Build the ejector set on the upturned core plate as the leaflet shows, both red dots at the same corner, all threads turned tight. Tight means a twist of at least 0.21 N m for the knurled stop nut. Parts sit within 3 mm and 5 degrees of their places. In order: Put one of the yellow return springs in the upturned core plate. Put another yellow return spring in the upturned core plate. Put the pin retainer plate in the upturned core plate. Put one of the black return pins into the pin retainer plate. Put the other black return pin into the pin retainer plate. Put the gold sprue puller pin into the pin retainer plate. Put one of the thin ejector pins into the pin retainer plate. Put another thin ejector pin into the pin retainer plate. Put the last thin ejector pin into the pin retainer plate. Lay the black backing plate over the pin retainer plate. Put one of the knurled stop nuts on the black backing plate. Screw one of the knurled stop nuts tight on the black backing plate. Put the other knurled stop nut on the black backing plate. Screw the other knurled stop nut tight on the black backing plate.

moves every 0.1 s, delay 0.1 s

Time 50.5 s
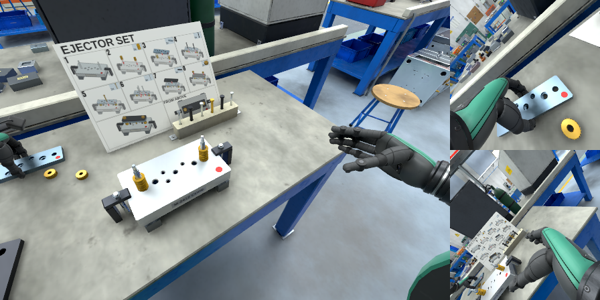C547 R559569321404519519522513597096t515488623i521606624m504606625r487607622l472604602e586589209 L362614341500600500556500417057t513490624i524418625m506418625r490458556l478458551e376542239 E485539

Lt501506500i500494500m500495500r500500501l500501501
Lt502510499i500490500m500490500r500501504
Lt502511500i500488500m500488500r500502507l501502505
Lt501506500i500493500m500493500l501501504
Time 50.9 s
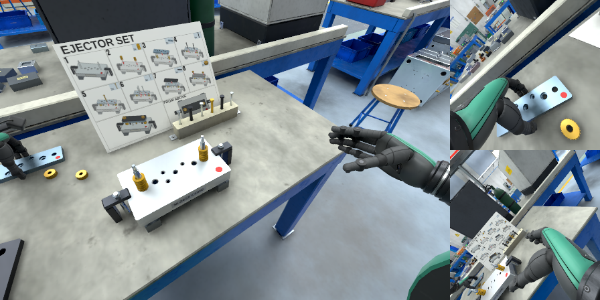C547 R559569321404519519522513597096t515488623i521606624m504606625r487607622l472604602e586589209 L362614341500600500556500417076t514499624i524408625m506408625r490459560l478460553e376542239 E485539

Li500498500m500498500r500500504l501502504
Lr500499503l500500504
Lr500500502
Lr500500502l500500502
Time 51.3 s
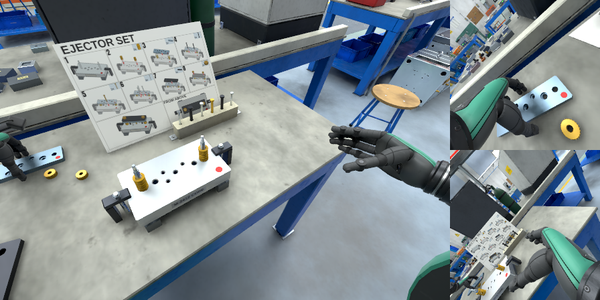C547 R559569321404519519522513597096t515488623i521606624m504606625r487607622l472604602e586589209 L362614341500600500556500417080t514501624i524406625m506405625r490459565l478461558e376542239 E485539

hold
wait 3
L500497500
L500486500
L503474499500499500500e497487496
